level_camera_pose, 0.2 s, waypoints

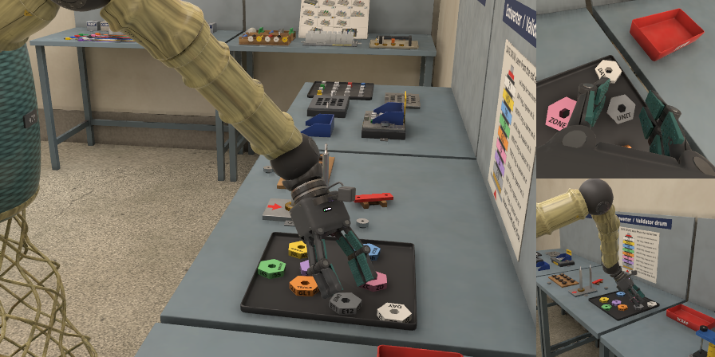R 128 535 919, 36 74 -56, -84 0 -54, 61. Base. Camera 591, 0 36 93, 100 1 0
R532634480536574444416500446061 B500500500

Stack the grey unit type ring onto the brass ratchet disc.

R532636479536574443415500447061
